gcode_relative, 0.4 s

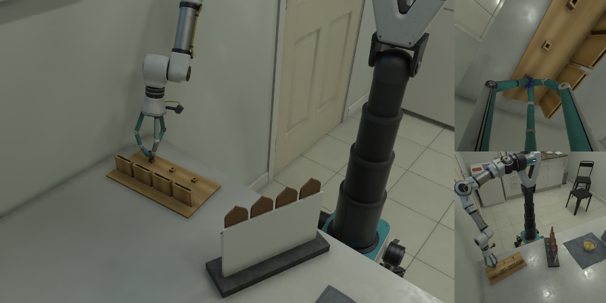R 428 -607 804, 26 0 -97, 97 1 26, 2, tips 0 -10 199, 4 4 199, -5 4 199. Base. Camera 1206 256 1682, -65 -46 -61, -57 82 -1

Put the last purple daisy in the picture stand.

G91 G1 X1.8 Y20.9 Z26.7 A0.2 B-0.1 C1.3 S1.1
